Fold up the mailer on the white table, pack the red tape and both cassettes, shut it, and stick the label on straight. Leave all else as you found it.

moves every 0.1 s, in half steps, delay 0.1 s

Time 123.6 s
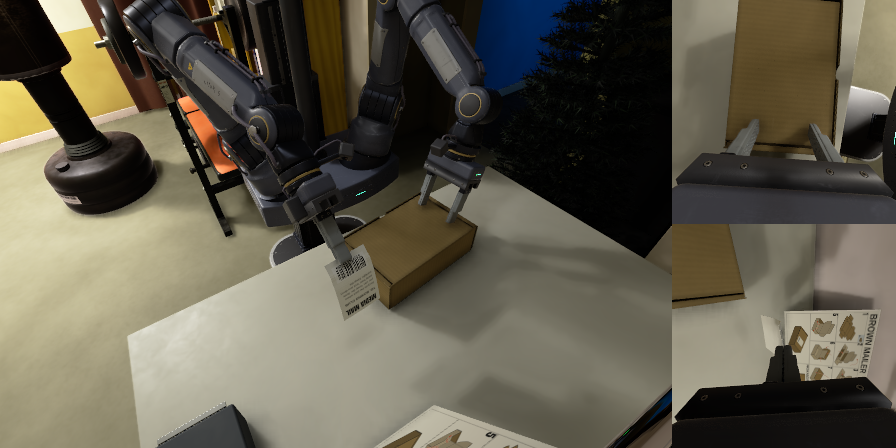C543 R498605340540569440539428443000e419537423 L545633393471592476442503581070e532537465

R580502586502496501500
R577504582
R577504582502496500500
R576504579
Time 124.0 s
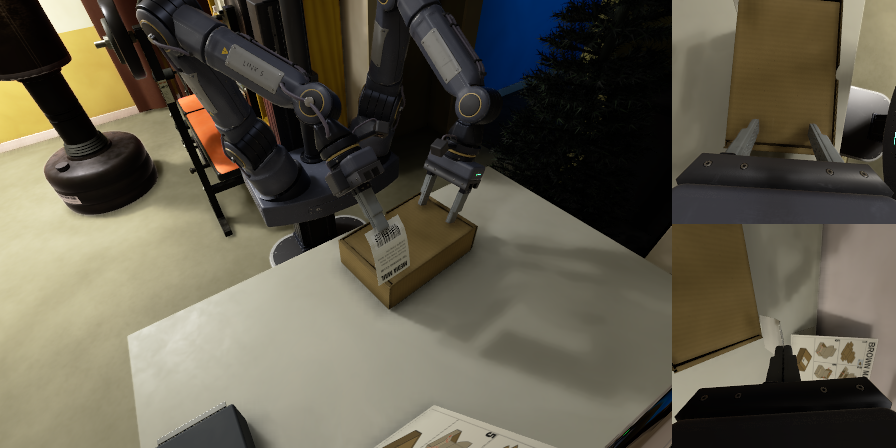C543 R514606357541570442541429443000e425535425 L545633393471592476442503581070e532537465

R569502572502498500500
R552502555
R531502536500498500500
R514500517
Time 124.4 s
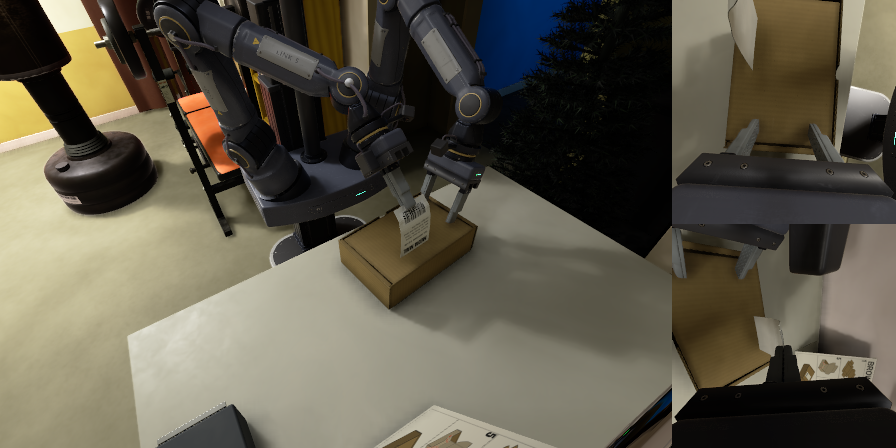C543 R527607370542571443541429443000e433535425 L545633393471592476442503581070e532537465

R503500505
hold
hold
hold
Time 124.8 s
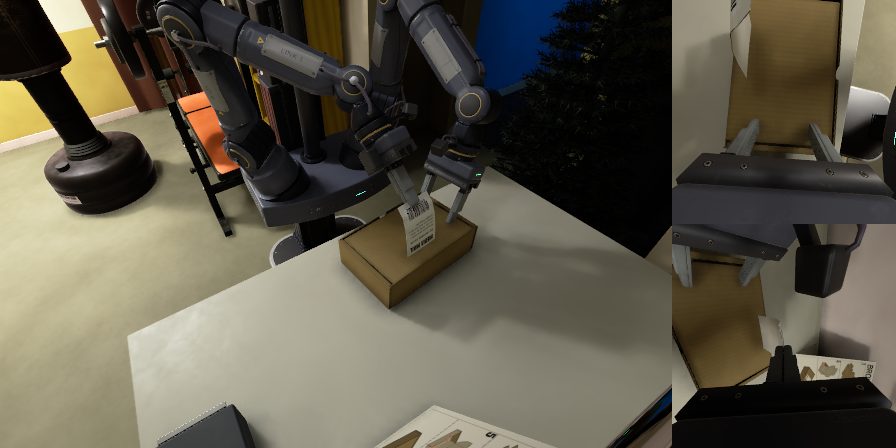C543 R528607371542571443542429443000e434535425 L545633393471592476442503581070e532537465

hold
R500500500
hold
hold
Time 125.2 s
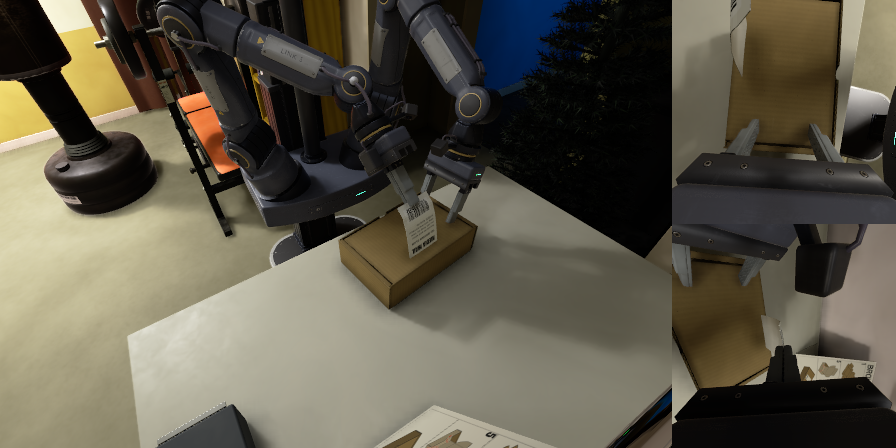C543 R528607371542571443542429443000e434535425 L545633393471592476442503581070e532537465

R500498500
hold
R500500500
R499508502
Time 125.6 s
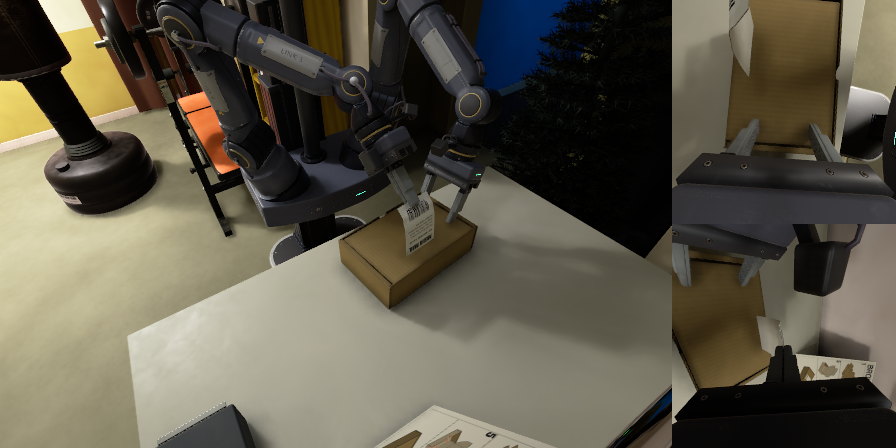C543 R528607371542571443542429443000e434535425 L545633393471592476442503581070e532537465

R495518505500502500500
R487524515502502501500
R481524525
R475524533503500503500
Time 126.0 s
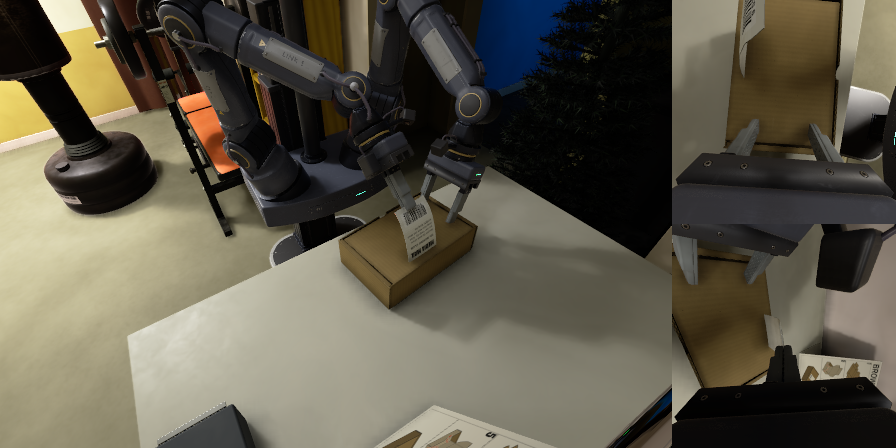C543 R526611372541571443541430442000e435535425 L545633393471592476442503581070e532537465

R475528535505500505500
R477534534508500506500
R479540532510500506500
R482542527510500506500
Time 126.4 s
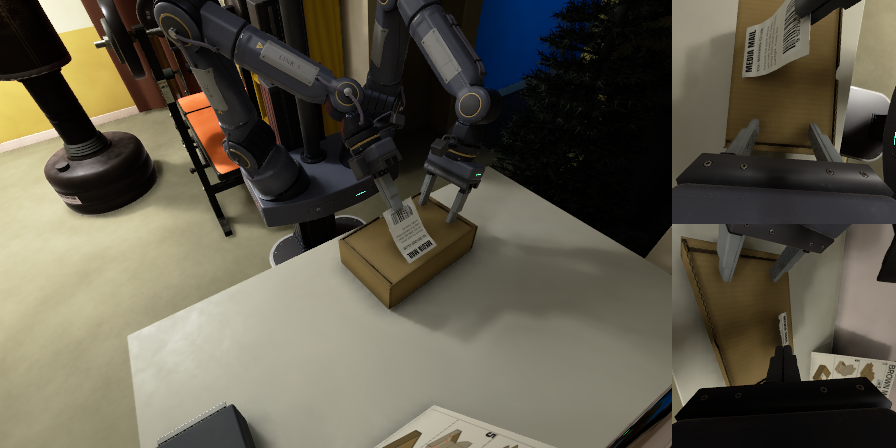C543 R521617379539575446544434439000e433534426 L545633393471592476442503581070e532537465

R484542520510500506500
R489540515508500506500
R491538513508500506500
R492532510507500504500
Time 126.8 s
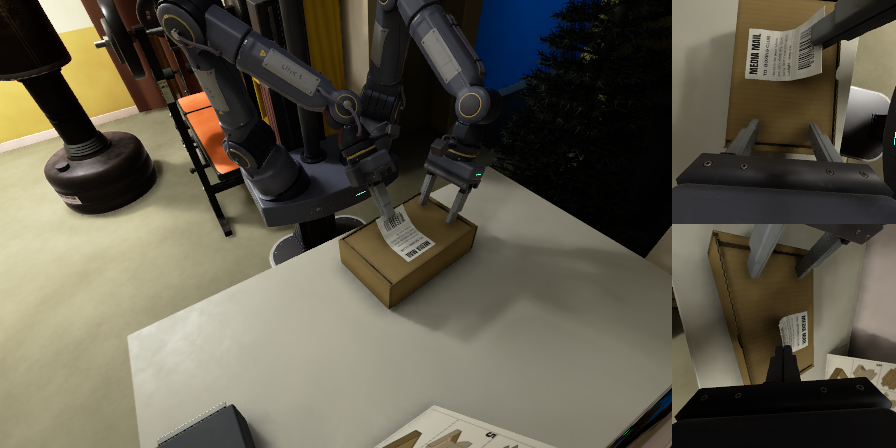C543 R519626383536580451546439435000e434534425 L545633393471592476442503581070e532537465

R494524508505500505516
R497512505
R499500502
R499496502
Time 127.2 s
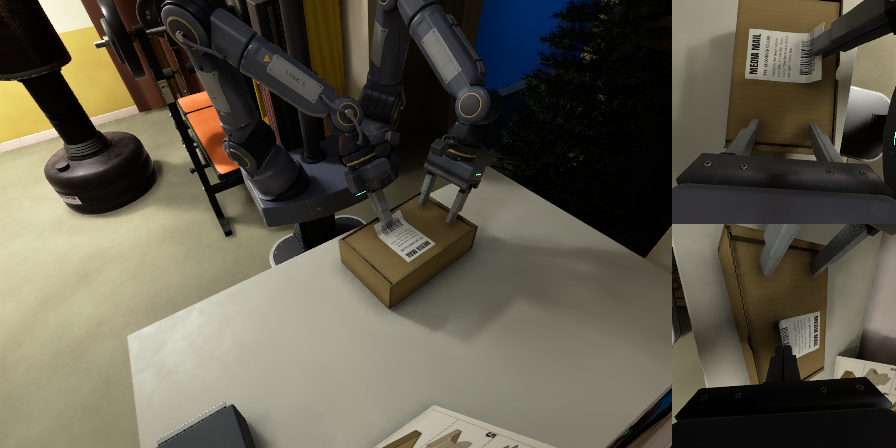C543 R518630384534582454548443434005e437535424 L545633393471592476442503581070e532537465

R500492500
hold
hold
hold
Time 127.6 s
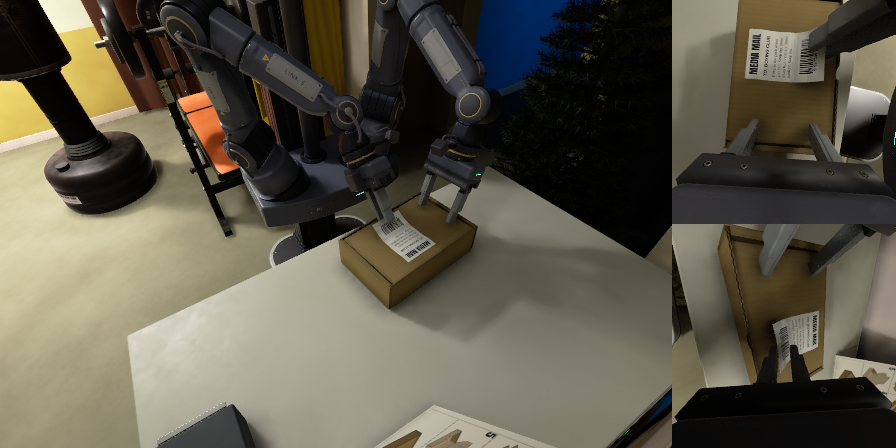C543 R518629384533582453548443434016e436535424 L545633393471592476442503581070e532537465

hold
R493492512
R486482520
R485468522502500501500
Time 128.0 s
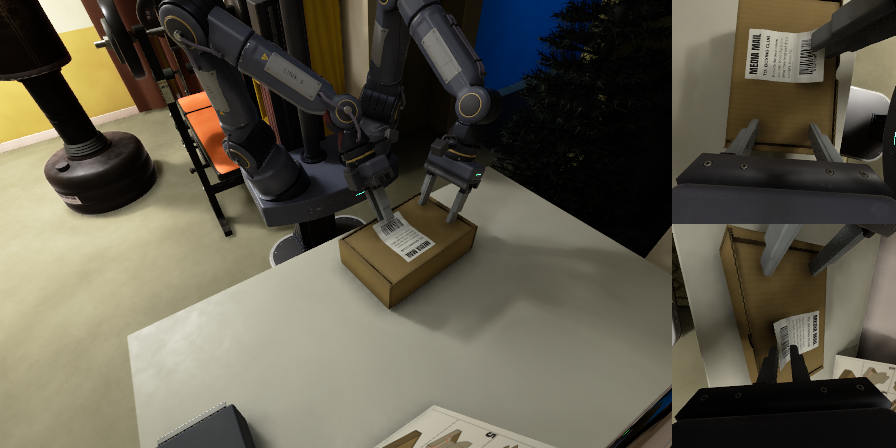C543 R517628385534582453548443434016e435535425 L545633393471592476442503581070e532537465

R489462515
R505468495505500503500
R522486472507500504484
R544508442508500506500
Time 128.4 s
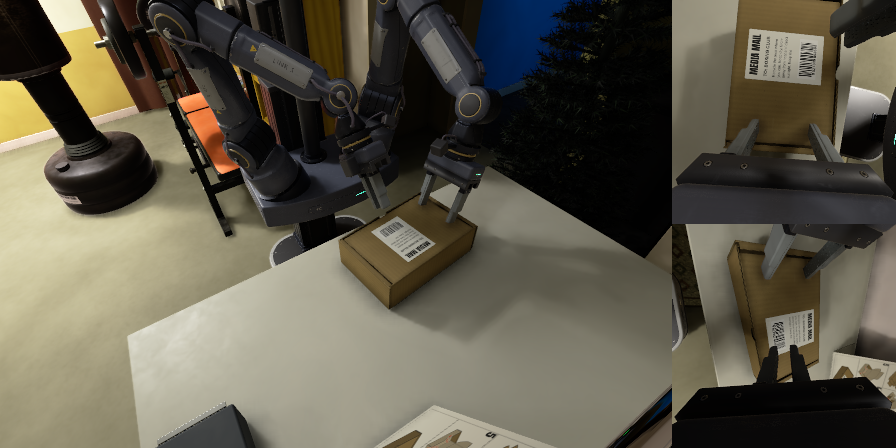C543 R516622386532584456549445432016e430534427 L545633393471592476442503581070e532537465

R557522427508500506500
R558530423508500506500
R553532430508500506500
R537534450505500503500
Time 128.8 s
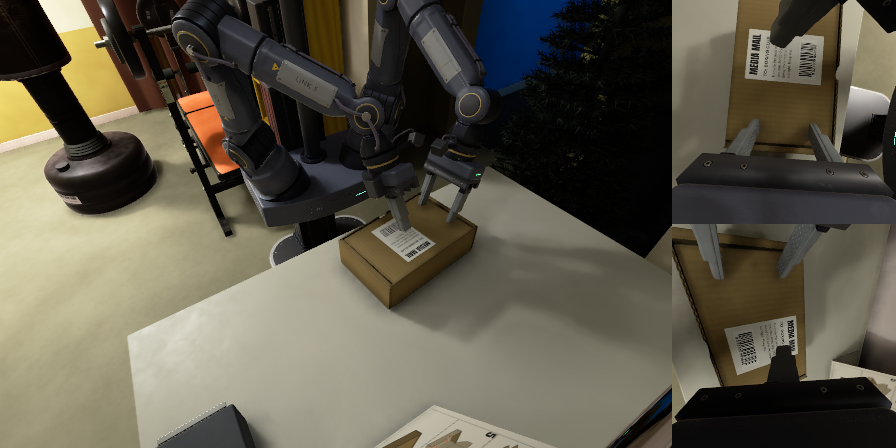C543 R528627370527588462552453428000e446540414 L545633393471592476442503581070e532537465

R519534475
R500526498
R488516519
R477508534
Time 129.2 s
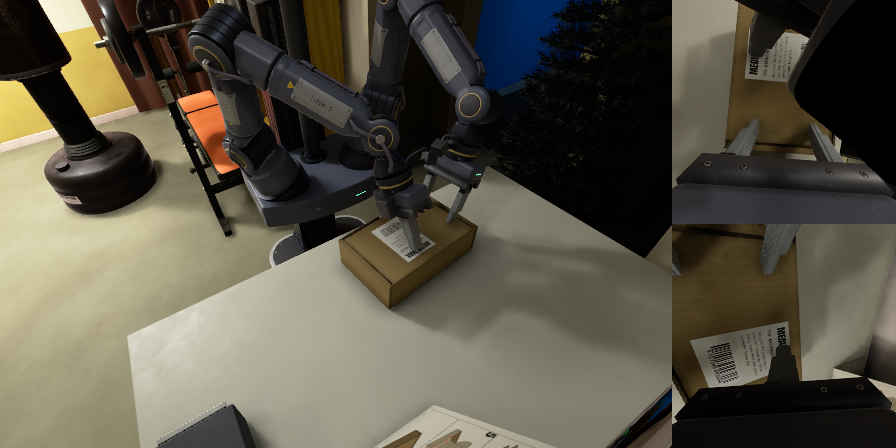C543 R530633368527588462552453428000e449542411 L545633393471592476442503581070e532537465

R469504544
R464504550
R464504550
R464504550
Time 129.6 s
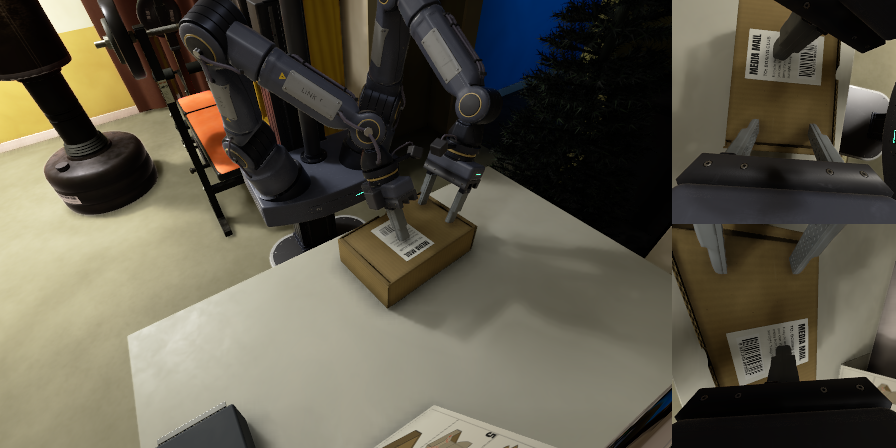C543 R524633377528588461551452429000e444539417 L545633393470592476443503582070e532537465

R464504548
R464502548
R469496544
R477484534
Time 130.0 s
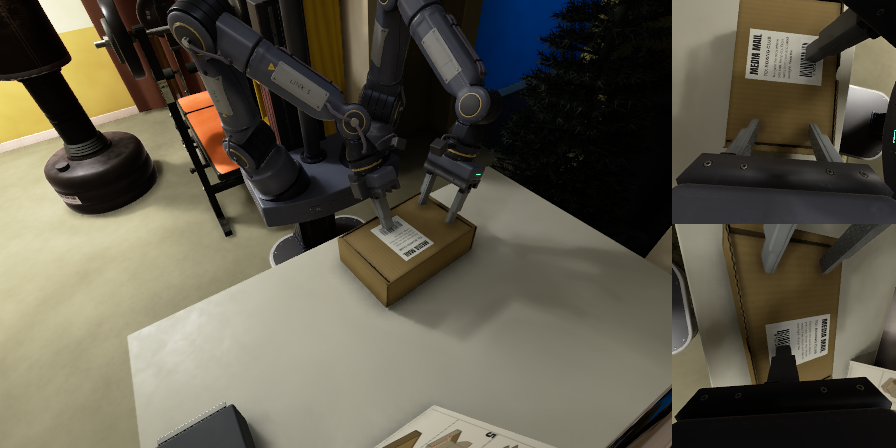C543 R517633385528588462552453428000e440536421 L545633393470592476443503582070e532537465

R485474522 L499516502
R492478510
hold
hold
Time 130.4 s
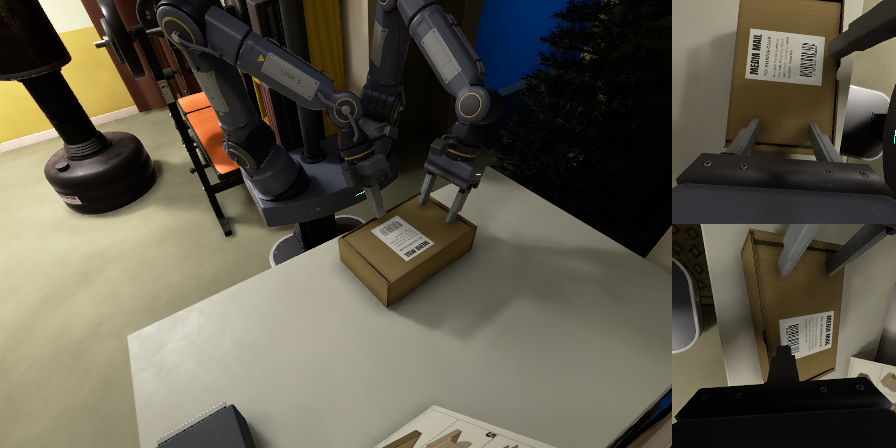C543 R515630389528588462552453428000e434535424 L545633393470592476443503582070e532537465

hold
hold
R491490498 L499502502
R480476494500500500540 L499486504
R462456488500500500540 L505456511
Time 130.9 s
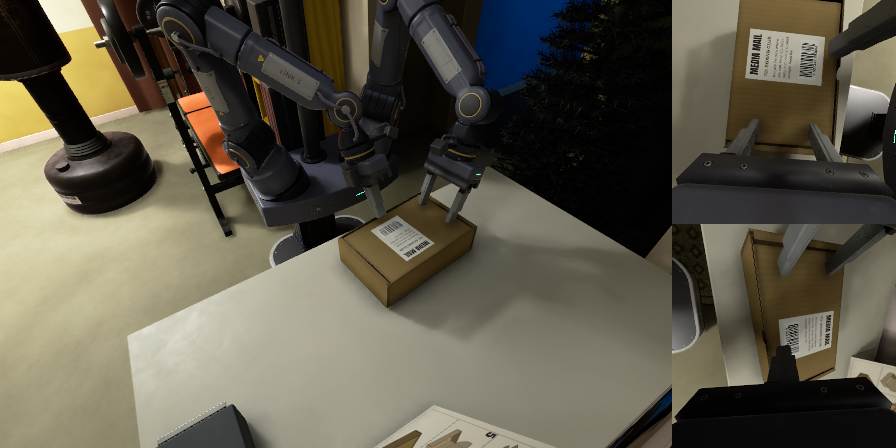C543 R514629389527588462552453428000e434535424 L545633393471593476442503582070e532537465

R449442485500500500540 L513430522
R440432481500500500540 L523420536
R438430480500500500540 L534424547
R442434481500500500534 L537430551
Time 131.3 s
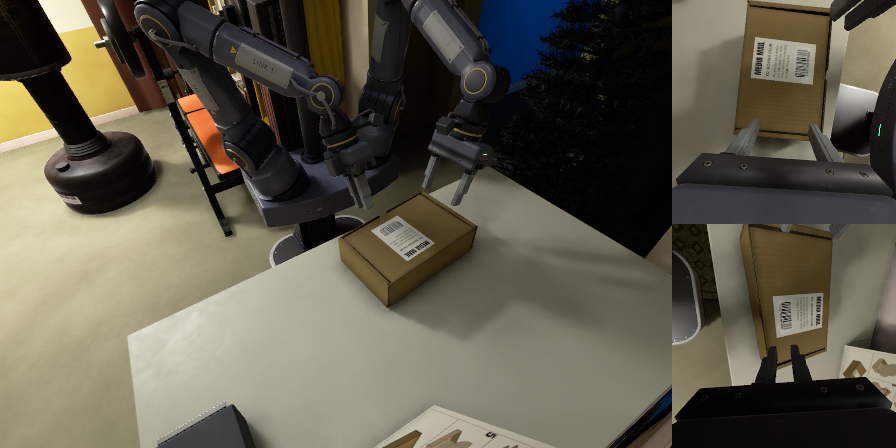C543 R505618385527588462552453428026e421534430 L548622397471593476442502581070e533534474

R451444483 L535436545
R464462488 L527450535
R480478492 L518464524
L508484515
